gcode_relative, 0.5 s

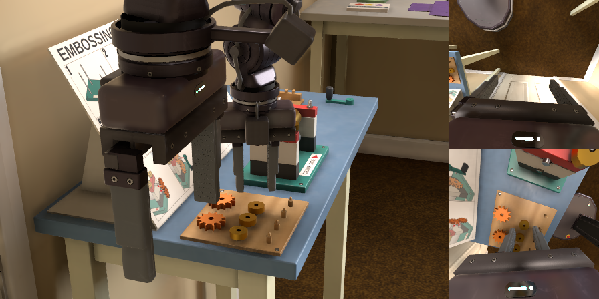R 518 -26 58, 0 0 -100, -92 -39 0, 36. L 433 420 242, 0 0 -100, 0 100 0, 110. Base. Camera 239 812 484, 34 -86 -39, -93 -35 -2

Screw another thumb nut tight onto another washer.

T1 G91 G1 X-0.1 Y-0.7 Z-34.1
